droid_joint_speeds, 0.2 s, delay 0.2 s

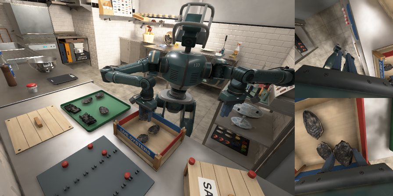R joints 77 52 -75 119 -94 98 98, 392 -195 72, 0 1 -100, -53 -85 -1, 54. L joints 111 54 -95 119 -74 94 -89, 379 202 166, 1 0 -100, 44 -90 1, 14. Torso joints 382. Base. Camera 974 -116 543, -85 -11 -51, -17 98 8

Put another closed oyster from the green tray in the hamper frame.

[-0.11, 0.01, -0.11, -0.02, -0.15, -0.15, -0.02, 0.56, -0.01, 0.00, 0.00, 0.00, -0.01, -0.01, 0.01, 0.88, 0.003, 0.000, 0.000, 0.00]
